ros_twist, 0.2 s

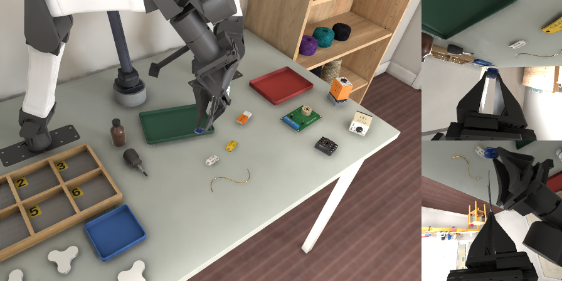R 346 54 228, 34 49 -80, -83 55 -1, 1. L 306 61 89, 35 -73 -59, 89 45 -2, 21. Camera 830 -365 710, -53 47 -71, 59 80 8

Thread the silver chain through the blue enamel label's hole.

right_twist: {linear: {x: -0.091, y: -0.025, z: 0.059}, angular: {x: -0.08, y: 0.05, z: 0.07}}
right_gripper: {position: 0.001}
left_twist: {linear: {x: 0.000, y: 0.000, z: 0.000}, angular: {x: 0.00, y: 0.00, z: 0.00}}
left_gripper: {position: 0.011}
